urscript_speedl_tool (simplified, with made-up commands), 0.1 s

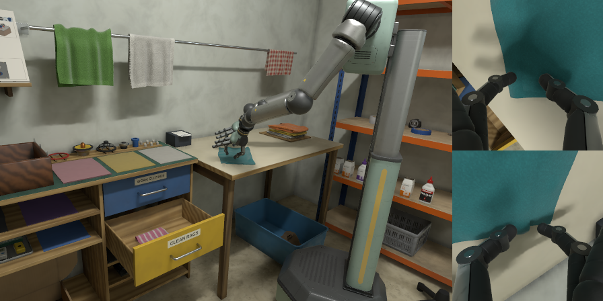R 57 482 1759, -41 90 13, -90 -37 -24, 26, tips 0 -23 144, 23 100 132, 0 20 146, -23 103 129. L 57 483 1531, -31 89 35, 92 37 -13, 29, tips 0 24 145, 23 -103 129, 0 -22 147, -23 -102 129. Base. Camera 1286, 2 29 96, 100 -6 0

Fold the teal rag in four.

right: speedl(in_tool([-0.016, -0.036, -0.004, -0.02, -0.07, -0.13]), a=5)
right: rq_move(198)
right: set_thumb([0.000, 0.000, 0.000])
right: set_index([0.000, 0.000, 0.000])
right: set_middle([0.000, 0.000, 0.000])
right: set_ring([0.000, 0.000, 0.000])
left: speedl(in_tool([-0.021, 0.019, -0.019, 0.00, 0.00, 0.00]), a=5)
left: rq_move(197)
left: set_thumb([0.000, 0.000, 0.000])
left: set_index([0.000, 0.000, 0.000])
left: set_middle([0.000, 0.000, 0.000])
left: set_ring([0.000, 0.000, 0.000])
set_base([0.000, 0.000, 0.00])
